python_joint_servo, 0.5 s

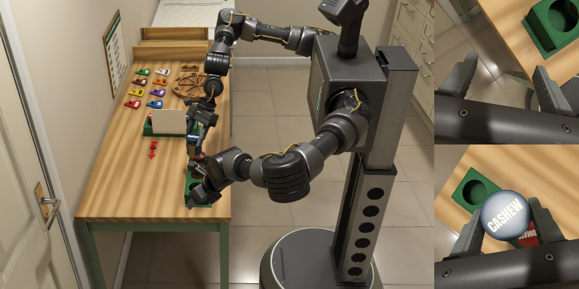R joints 103 8 -106 99 -51 -11 -48, 562 50 191, 34 38 -86, 75 -66 0, 53. L joints 105 59 -125 117 -36 -9 -82, 525 298 123, 37 -36 -85, -70 -72 0, 68. Torso joints 737. Base. Camera 402 1383 1141, 5 -81 -59, -100 -5 -1
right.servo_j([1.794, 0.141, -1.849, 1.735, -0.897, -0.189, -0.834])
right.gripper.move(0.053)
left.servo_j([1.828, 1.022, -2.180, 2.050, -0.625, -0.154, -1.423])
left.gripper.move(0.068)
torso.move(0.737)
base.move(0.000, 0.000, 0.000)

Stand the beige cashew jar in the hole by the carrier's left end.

right.servo_j([1.746, -0.005, -1.849, 1.592, -0.825, -0.118, -1.026])
right.gripper.move(0.043)
left.servo_j([1.829, 1.021, -2.180, 2.052, -0.626, -0.156, -1.421])
